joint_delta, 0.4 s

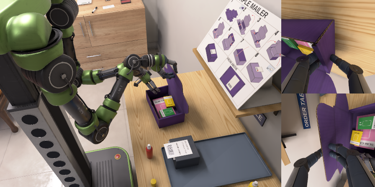R joints -44 5 121 -47 -56 -143, 549 53 261, 67 6 -74, -74 -7 -67, 6, tips 0 -14 146, 12 9 147, -12 9 147. L joints -10 -15 118 -27 -78 -69, 486 168 55, 53 -32 -79, 11 95 -31, 6, tips 0 12 145, 12 -10 147, -12 -10 146. Torso joints 638. Base. Camera 290 -781 945, 7 73 -68, 98 -17 -8

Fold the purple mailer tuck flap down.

R443392468141632828494t500524488i500485493m500483493 L500501498500500500494t500480490i500516492m500516493 B500500500
